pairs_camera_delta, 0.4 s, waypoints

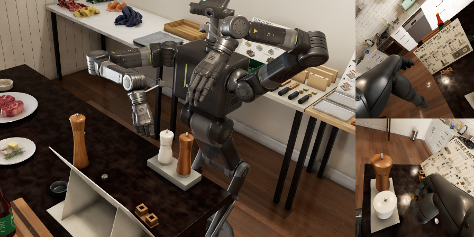R -100 69 1545, 18 82 54, 16 52 -84, 5, tips 18 32 107, 18 59 108, 7 45 65, -10 42 58, -22 41 53. L 76 -77 1223, -7 85 52, 68 -34 65, 96, tips 15 12 123, 21 -106 124, 4 -106 125, -13 -107 122, -28 -104 102. Base. Camera 1056, 7 -85 -52

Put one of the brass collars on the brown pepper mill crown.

R: position x=+79 y=-33 z=-47 rotation rx=-0.2 ry=+3.9 rz=+2.0 grip=-4 thumb thumb_x=-1 thumb_y=+2 thumb_z=-1 index index_x=+1 index_y=-5 index_z=-3 middle middle_x=+0 middle_y=+0 middle_z=-1 ring ring_x=+0 ring_y=+1 ring_z=-2 little little_x=+0 little_y=+0 little_z=-1 | L: position x=+0 y=+0 z=+0 | base forward=+0 left=+0 turn_left=+0.0
